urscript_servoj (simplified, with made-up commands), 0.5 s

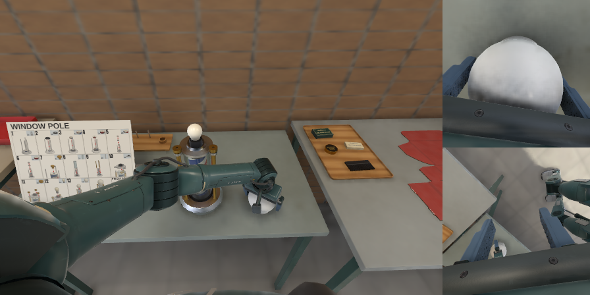R joints -2 140 5 125 -45 66 123, 330 -310 431, -1 0 -100, -100 9 1, 64. L joints 55 8 -80 50 -129 59 37, 575 61 31, 26 -5 -97, 18 98 0, 110. Torso joints 456. Base. Head 22 41. Camera 107 32 672, 70 28 -66, 38 -93 0
right: servoj([-0.0280, 2.4447, 0.0883, 2.1759, -0.7801, 1.1509, 2.1421])
right: rq_move(106)
left: servoj([0.9607, 0.1398, -1.3956, 0.8662, -2.2585, 1.0292, 0.6435])
left: rq_move(0)
set_torso([0.456])
set_base([0.000, 0.000, 0.0000])
set_head([0.3856, 0.7210])

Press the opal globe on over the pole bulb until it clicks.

left: servoj([0.9629, 0.1331, -1.3979, 0.8570, -2.2588, 1.0353, 0.6421])
left: rq_move(14)
set_base([0.000, 0.000, -0.0001])
